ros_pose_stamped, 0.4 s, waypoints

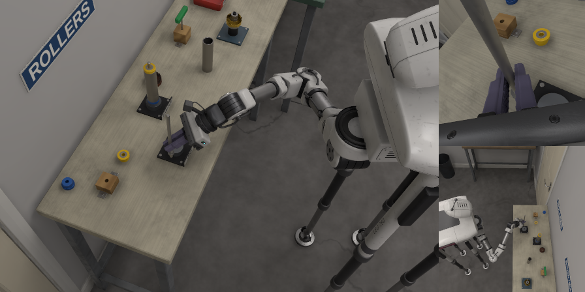R 736 -79 114, 80 24 -55, 27 -96 -1, 9. Base. Camera 653 649 1224, -5 -55 -84, -100 3 4
pose: {position: {x: 0.7356, y: -0.0792, z: 0.1140}, orientation: {x: -0.871, y: -0.119, z: -0.471, w: 0.071}}
gripper: {position: 0.0093}
base: {forward: 0.0000, left: 0.0000, turn_left: 0.000}

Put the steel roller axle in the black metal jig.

pose: {position: {x: 0.6996, y: -0.0909, z: 0.1100}, orientation: {x: -0.870, y: -0.125, z: -0.471, w: 0.075}}
gripper: {position: 0.0000}
base: {forward: -0.0001, left: -0.0002, turn_left: 0.000}
